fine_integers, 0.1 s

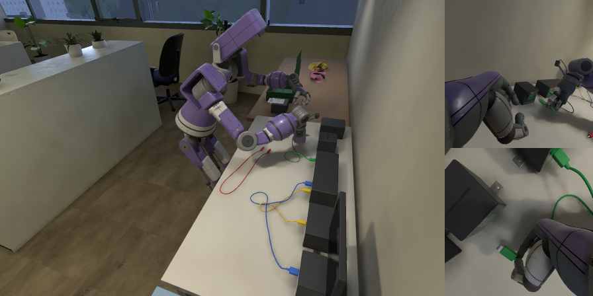R 507 39 56, -11 86 -50, 15 -48 -86, 0, tips 17 35 107, 19 51 108, 6 44 64, -10 42 56. L 465 244 142, -11 -79 -60, -94 29 -21, 9, tips 18 -30 106, 18 -64 108, 6 -44 74, -10 -40 66. Base. Camera 577 -1213 817, -33 75 -57, 93 37 -6
50730,3909,5616,-20799,-2236,298,0,1738,3545,10674,1914,5092,10820,629,4434,6357,-1021,4233,5640,46463,24428,14157,13170,-19848,8903,862,1758,-3031,10617,1796,-6402,10756,617,-4386,7448,-1010,-4002,6577,0,0,0

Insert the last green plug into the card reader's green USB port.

51598,3687,4957,-19940,-654,604,21,1888,4892,9894,2200,3974,9993,627,4436,6348,-1019,4236,5632,46474,24408,14154,13169,-19848,8901,892,1761,-2937,10619,1798,-6426,10727,599,-4406,7402,-1012,-3993,6566,7,-3,-1
